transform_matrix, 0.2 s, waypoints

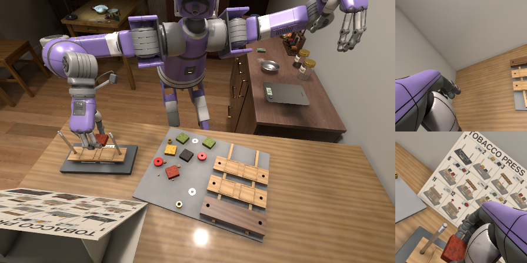R 397 -402 950, 0 0 -100, 95 -31 0, 35, tips 15 19 124, 24 69 126, 7 69 126, -10 43 56. L 419 300 1215, 0 0 -100, -100 0 0, 96, tips 15 12 123, 21 -106 124, 4 -106 125, -13 -107 122. Base. Camera 837 -228 1438, -61 22 -76, 29 96 4
right matrix: 0.306 0.952 -0.001 0.397 0.952 -0.306 0.005 -0.402 0.004 -0.002 -1.000 0.950; gripper: 0.035; thumb: 0.015 0.019 0.124; index: 0.024 0.069 0.126; middle: 0.007 0.069 0.126; ring: -0.010 0.043 0.056
left matrix: 0.002 -1.000 0.000 0.419 -1.000 -0.002 0.000 0.300 0.000 0.000 -1.000 1.215; gripper: 0.096; thumb: 0.015 0.012 0.123; index: 0.021 -0.106 0.124; middle: 0.004 -0.106 0.125; ring: -0.013 -0.107 0.122
base: 0.000 0.000 0.000

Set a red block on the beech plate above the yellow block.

right matrix: 0.308 0.951 -0.002 0.397 0.951 -0.308 0.005 -0.402 0.004 -0.003 -1.000 0.886; gripper: 0.021; thumb: 0.017 0.037 0.120; index: 0.023 0.060 0.124; middle: 0.006 0.059 0.122
left matrix: 0.002 -1.000 0.000 0.419 -1.000 -0.002 0.001 0.300 -0.001 0.000 -1.000 1.215
base: 0.001 0.000 0.000
